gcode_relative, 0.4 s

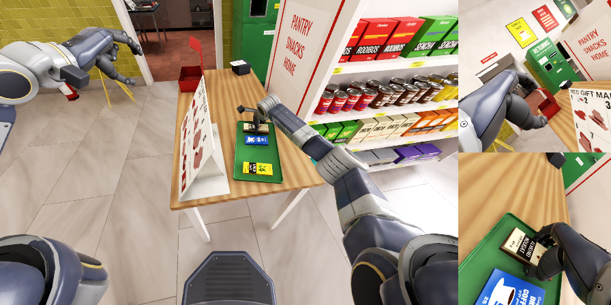R 717 -140 819, 0 0 -100, 100 -7 0, 53, tips 15 15 124, 21 84 125, 4 84 125, -13 83 122, -28 83 109. L 548 255 1183, 67 -24 -71, -66 24 -71, 62, tips 15 -8 124, 24 -85 125, 6 -85 125, -10 -41 66, -21 -39 60. Base. Head 0 50. Camera 111 1 1347, 64 0 -77, 0 -100 0

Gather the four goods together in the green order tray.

T1 G91 G1 X0.9 Y0.5 Z0.0 A0.0 B0.0 C0.0 S37.5
T1 M100 (thumb) 0.6 8.3 -3.2
T1 M100 (index) -0.6 -7.2 -1.4
T1 M100 (middle) 0.0 -6.5 -0.9
T1 M100 (ring) -0.1 -2.7 -0.9
T1 M100 (little) 0.0 -4.1 0.0
T2 G91 G1 X0.0 Y0.0 Z0.0 A0.0 B0.0 C0.0 S62.1
